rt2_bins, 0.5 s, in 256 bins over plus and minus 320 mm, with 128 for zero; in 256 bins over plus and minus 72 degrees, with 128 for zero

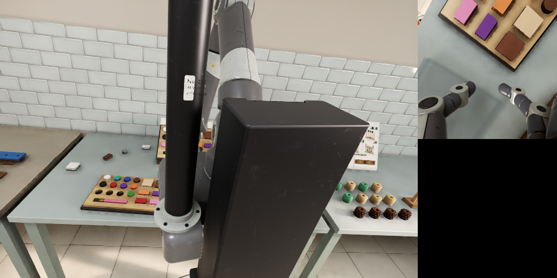R 391 72 71, 0 17 -99, 94 33 6, 39, tips 0 -33 176, 30 123 159, 0 30 178, -30 124 157. Base. Camera -347 206 689, 84 -27 -48, -24 -96 11

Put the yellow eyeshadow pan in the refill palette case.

0 123 72 128 125 127 133 189 128 128 128 128 128 128 128 128 128 128 128 128 128 128 128
